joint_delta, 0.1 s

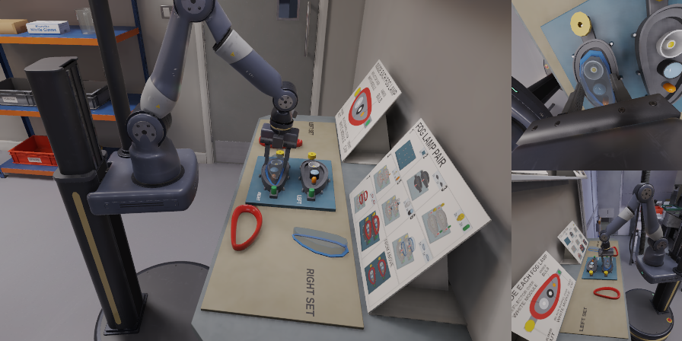R joints 3 32 101 6 52 -81, 434 1 71, -8 8 -99, 96 -25 -10, 49. Torso joints 542. Base. Camera 307 -953 625, 6 85 -52, 100 -7 -1

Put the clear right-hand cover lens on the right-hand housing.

R481500508466477542493 B500500500
